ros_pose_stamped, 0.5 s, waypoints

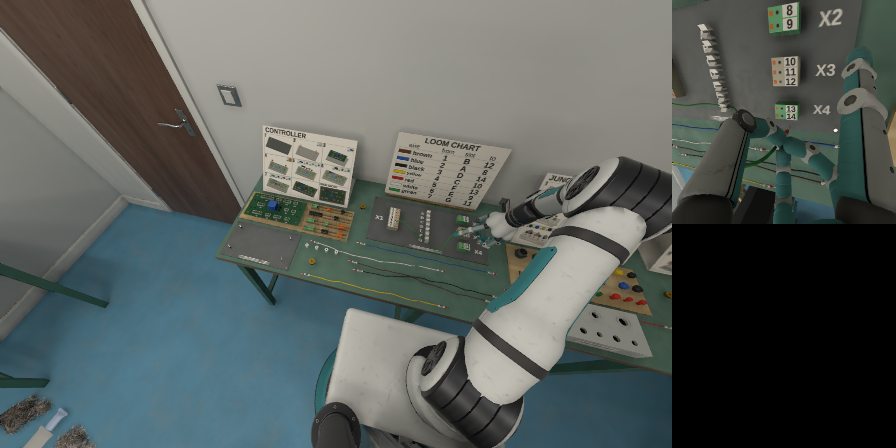R 601 -203 960, 6 26 -96, -83 -52 -19, 2, tips 0 -9 132, 100 -32 140, 6 5 130, -6 8 134, -90 -29 145. Base. Camera 12 203 1761, 53 14 -83, 25 -97 0
pose: {position: {x: 0.6007, y: -0.2026, z: 0.9598}, orientation: {x: -0.872, y: 0.471, z: 0.033, w: 0.129}}
gripper: {position: 0.0017}
thumb: {thumb_x: 0.0000, thumb_y: -0.0094, thumb_z: 0.1325}
index: {index_x: 0.1003, index_y: -0.0324, index_z: 0.1398}
middle: {middle_x: 0.0056, middle_y: 0.0045, middle_z: 0.1302}
ring: {ring_x: -0.0063, ring_y: 0.0077, ring_z: 0.1336}
little: {little_x: -0.0898, little_y: -0.0286, little_z: 0.1452}
base: {forward: 0.0000, left: 0.0000, turn_left: 0.000}

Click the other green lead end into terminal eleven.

pose: {position: {x: 0.6474, y: -0.1976, z: 0.9655}, orientation: {x: -0.658, y: 0.735, z: 0.028, w: 0.162}}
gripper: {position: 0.0000}
thumb: {thumb_x: 0.0000, thumb_y: -0.0047, thumb_z: 0.1283}
index: {index_x: 0.1019, index_y: -0.0332, index_z: 0.1386}
middle: {middle_x: 0.0032, middle_y: 0.0039, middle_z: 0.1288}
ring: {ring_x: -0.0012, ring_y: 0.0013, ring_z: 0.1279}
little: {little_x: -0.0897, little_y: -0.0286, little_z: 0.1452}
base: {forward: 0.0000, left: 0.0002, turn_left: 0.000}
